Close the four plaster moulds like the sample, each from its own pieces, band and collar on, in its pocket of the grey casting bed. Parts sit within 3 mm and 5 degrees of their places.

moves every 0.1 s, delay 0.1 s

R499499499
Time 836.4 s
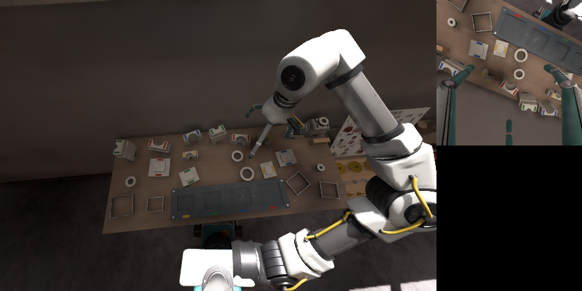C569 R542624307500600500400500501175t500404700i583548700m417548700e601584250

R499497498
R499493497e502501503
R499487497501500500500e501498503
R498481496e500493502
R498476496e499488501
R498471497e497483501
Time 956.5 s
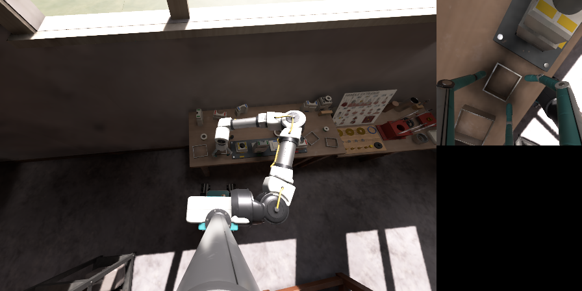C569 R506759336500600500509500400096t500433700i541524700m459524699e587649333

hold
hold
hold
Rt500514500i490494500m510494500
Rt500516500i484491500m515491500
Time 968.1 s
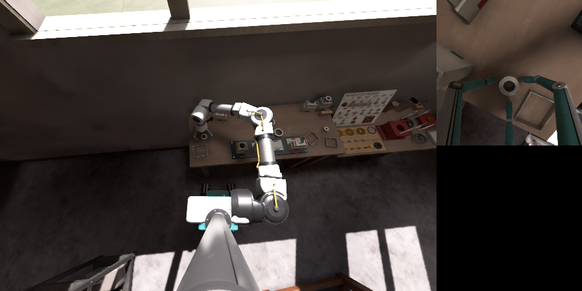C569 R473755367500600500510500401068t500460700i535520700m465520700e553653340

R499508499
R499504499
hold
hold
hold
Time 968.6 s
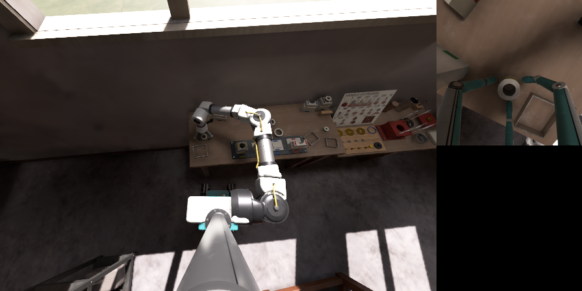C569 R473759367500600500510500401068t500460700i535520700m465520700e552655340

Rt500511500i490494500m510494500
Ri486492500m514492500
hold
Rt500504499i493495499m507496499
Rt500506499i489493498m511494498
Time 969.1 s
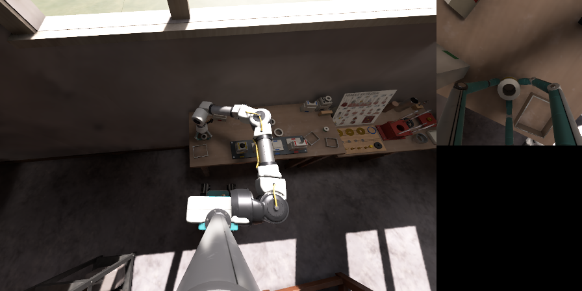C569 R473759367500600500510500401048t500468700i526515701m474515701e552656340

Rt500508497i485491496m515492496
Rt500510497i481489495m518490495
Rt500512497i480490494m520489494
Rt500514497i479491494m520490494
Rt500516498m521490494
hold
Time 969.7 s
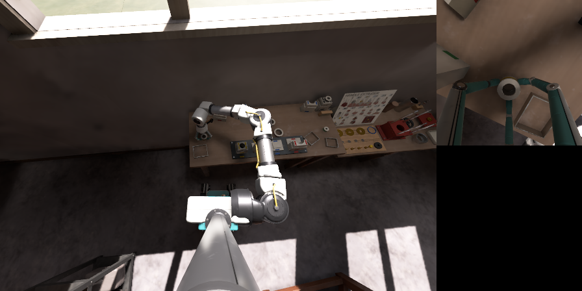C569 R473759367500600500510500401046t500469699i525514700m475514700e552655340

hold
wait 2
R499494499
R500488499
R502481498
R507477496
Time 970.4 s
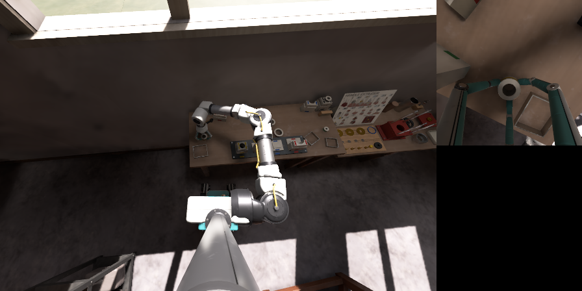C569 R473758367500600500510500401046t500470700i525515701m475515700e553655340

R517473492499500501500
R530470488499500502500
R546468484499500504500
R558467479499500505500
R566467476499500505500e579478477
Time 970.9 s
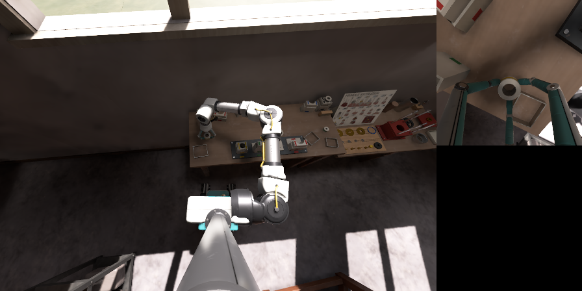C569 R482747364498600500510500401046t500470700i525515701m475515700e566648339

R570468474499500505500e581481470
R571470473499500505500e582483462
R572473473499500505500
R572476473499500505500
R571480474498500504500
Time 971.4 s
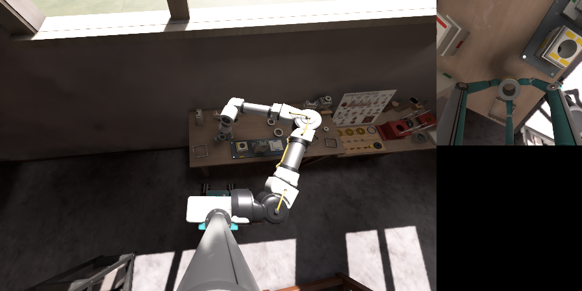C569 R510735354489599500510501400046t500470700i525515701m475515700e599640326

R567484475498500504500
R562489476499500504500
R550494480499500503500
R538498485499500502500
R522501491499500501500
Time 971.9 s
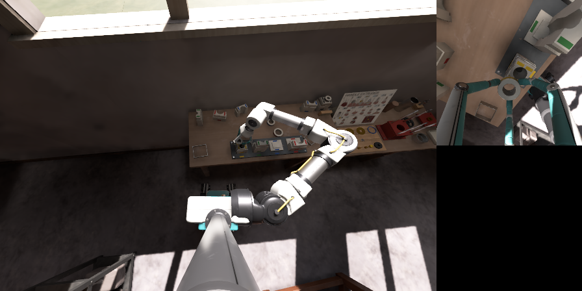C569 R537729345482598499509501400046t500470700i525515701m476515700e626642303

R511504495
R503506497e503501495
R500507499
R499507499
R499507500
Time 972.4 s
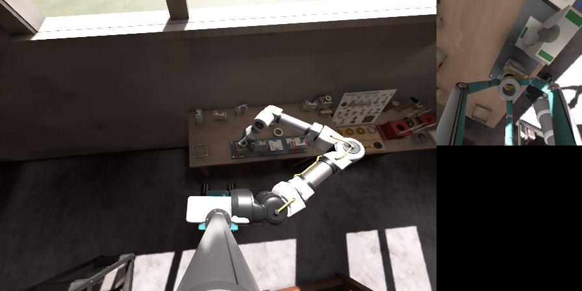C569 R543731343481598498510500400046t500470700i525515701m476515700e630644297

R499507499
R499506499
hold
hold
hold
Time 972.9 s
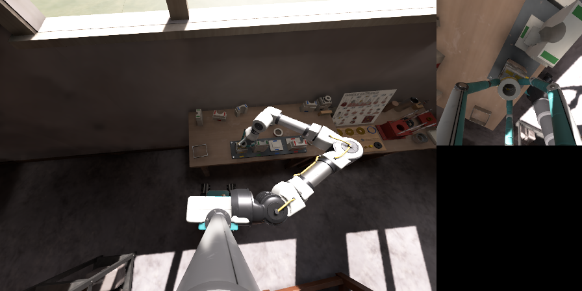C569 R543734343481598498510500400046t500470700i525515701m476515700e630645298

hold
R499500499
R499502499501500501500
R499504500
R499505500
R500504499
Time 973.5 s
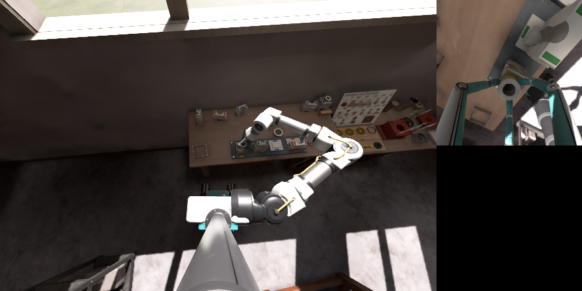C569 R543735343480598499510501400046t500470700i525515701m476515700e630645297

R501503499
R500503499500500498500
R498503499501500494500
R494503499501500489500
R491502499501500484500
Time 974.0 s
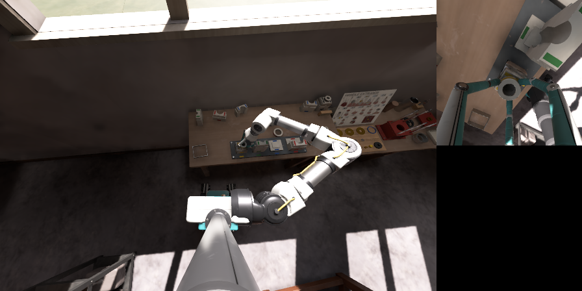C569 R543737343484599499510501400046t500471700i525515700m475515701e629646298

R491502499501500485500
R493503499501500490500
R497505498501500495500
hold
hold
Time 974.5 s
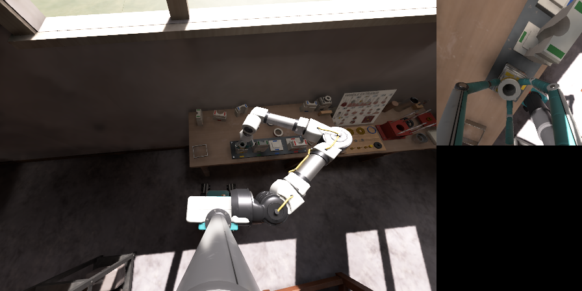C569 R542739343499600501510501400046t500471700i525515700m476515700e621642308

R499499499
hold
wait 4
Rt500484500i512507500m488507500
Rt500476502i521512502m479512502
Rt500476502i521512502m479512502
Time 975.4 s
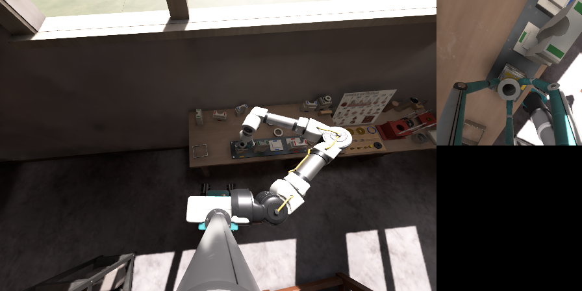C569 R542739343499600500510500400058t500462700i530518700m471518701e621642309

Rt500479499i520511500m481511500
Rt500489497i511506497m489506497
Rt500496498i505503497m495502497
Rt500502500i500500499
Rt500502500i499499500
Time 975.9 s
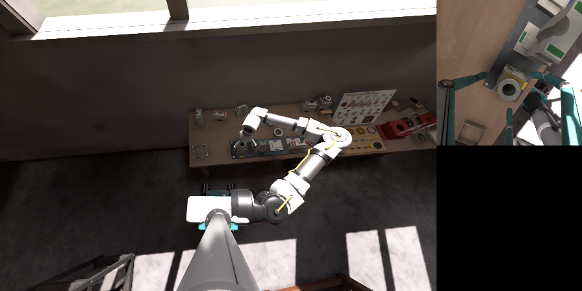C569 R542739343499600500510501400110t500438700i553531700m448530699e621642309

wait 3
R498492500500501500500
R495483502500502500500
R487469509500507500500
R478458517500514500500
R465456528500523500500
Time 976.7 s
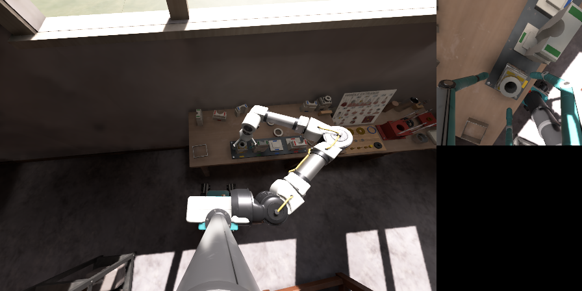C569 R541735344499600500507501400109t500439699i553530700m448530699e620640309

R453460538500530501500e461479531
R443469546500536501500e450481537
R438476550501540501500
R435484552501542501500
R434490552501542502500
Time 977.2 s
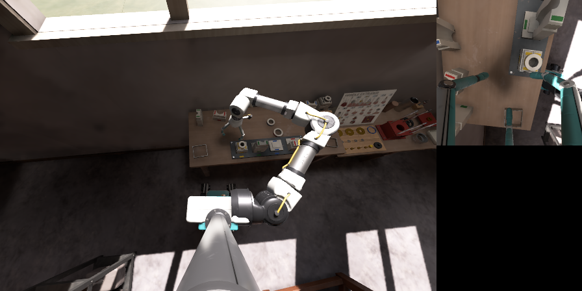C569 R522720360499600501465500406109t500439699i553530700m448530699e602632322

R435496553502542502500
R435500553502542502500
R435503553502542501500
R435505552502542501500
R437507550503541501500
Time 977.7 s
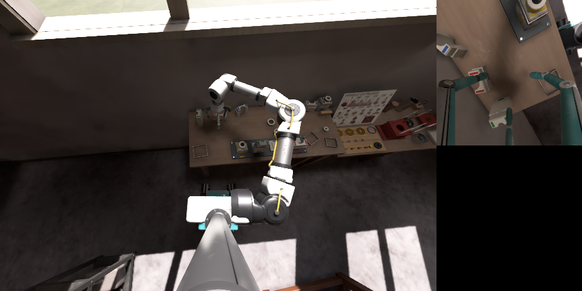C569 R496718382498600502417500444109t500439699i553530700m448530699e573633335

R441509547503538501500
R452510539503532500500
R463511530503525500500
R477511519502516500500
R488511510
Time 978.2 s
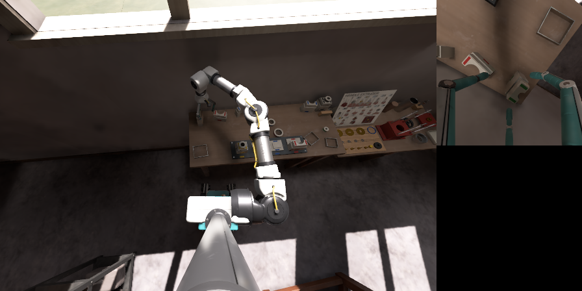C569 R474722401500600504400500492109t500439699i553530700m448530699e541640339

R495511504
R499511501502501500500
R499509499
R499507498
R499504498500500500500
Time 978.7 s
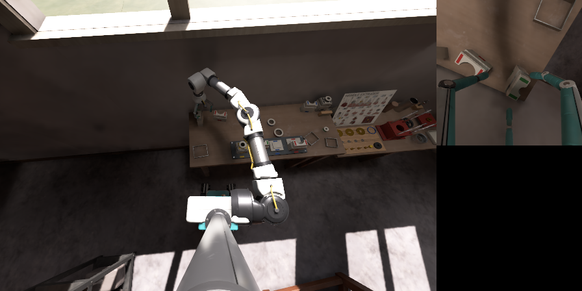C569 R471727404500600506400500500109t500439699i553530700m448530699e536644338

hold
hold
hold
R499500499
R500503499
R500508500
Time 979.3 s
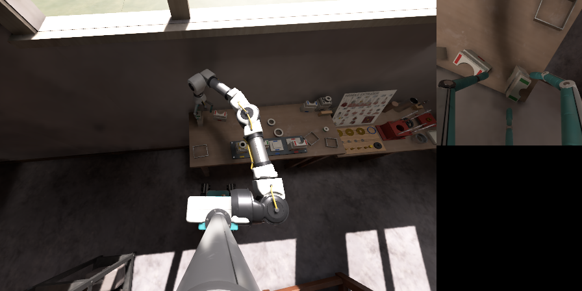C569 R471728404500600506400500500109t500439699i553530700m448530699e536645339

R501514500
R500518500
R500519499
R499516498
R499512498
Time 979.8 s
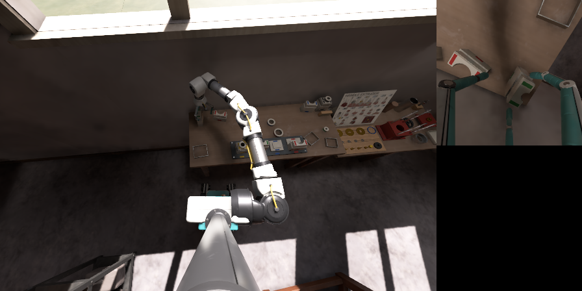C569 R472735404500600506400500500109t500439699i553530700m448530699e535648339

hold
hold
hold
hold
Ri480489500m519489500
Rm518489500
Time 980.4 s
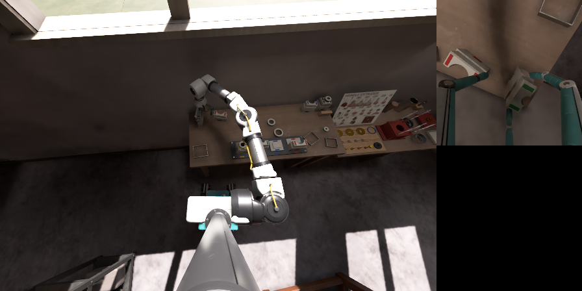C569 R471737404500600506400500500107t500439699i552530700m449530699e535650339

Ri482490500m517490500
Ri480491498m519492499
R500500499i479493498m520494499
Ri480495498m519497499
hold
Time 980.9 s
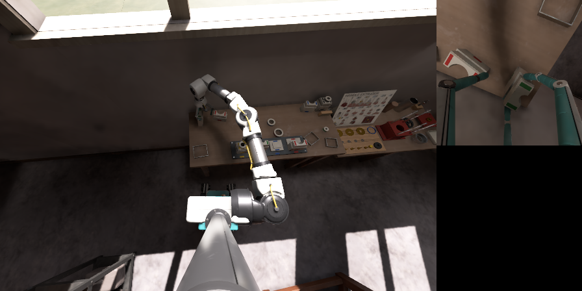C569 R471737404500600506400500500091t500439699i543520701m457520701e535650339

Ri480496498
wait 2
R500493499
R501484498500499500500
R507469495500497500500
R514456491500493500500
R527450485500487500500
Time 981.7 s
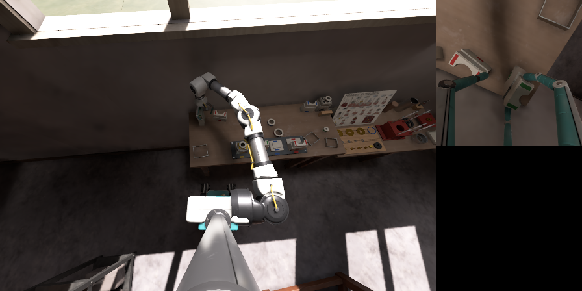C569 R473732403500600506400500498091t500439699i542519701m456520701e537647338

R539452480500482500500e555463497
R551455475500477500500
R558458472500473500500
R562461469499471500500
R563463469499470500500
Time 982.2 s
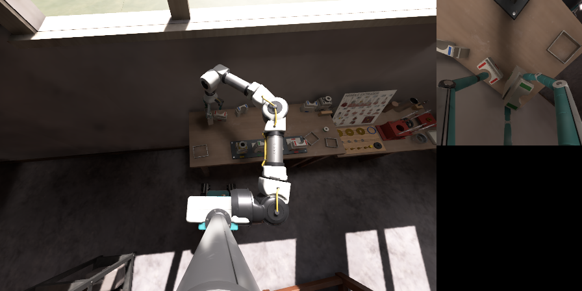C569 R491714395498600507405500468091t500439699i542519701m456520701e561632337

R563465469499470500500
R563467469499470500500
R562469469499470499500
R562470469499470499500
R562472469499470499500
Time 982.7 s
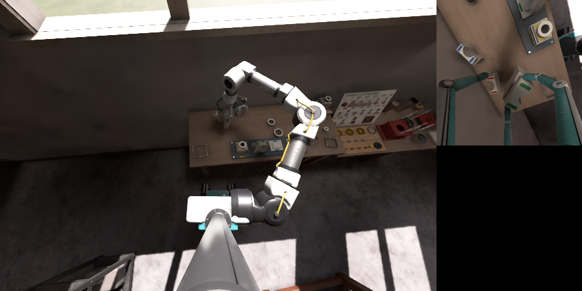C569 R518700383496600505427501431091t500439699i542519701m456520701e590626327

R563474469499471499500e555500463
R563476469499471500500e552500460
R562478469499470500500
R562481469499470499500
R562485469499470499500
